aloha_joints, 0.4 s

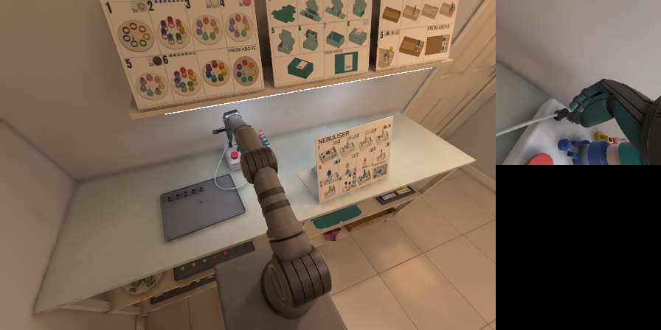R joints -1 64 -5 43 -4 37 13, 723 -15 124, 0 0 -100, 98 -18 0, 6, tips 13 30 104, 20 49 105, 6 49 105. Torso joints 586. Base. Head -19 49. Camera 15 133 735, 62 -21 -75, -32 -95 0
[-0.017, 1.117, -0.080, 0.754, -0.068, 0.638, 0.229, 0.07, 0.013, 0.030, 0.104, 0.020, 0.049, 0.105, 0.006, 0.049, 0.105, 0.586, 0.000, 0.000, 0.000, -0.329, 0.849]

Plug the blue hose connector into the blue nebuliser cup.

[0.043, 0.689, -0.026, 1.464, -0.058, 0.348, 0.129, 0.32, 0.013, 0.020, 0.104, 0.020, 0.059, 0.105, 0.006, 0.059, 0.105, 0.586, 0.000, 0.000, 0.000, -0.329, 0.849]
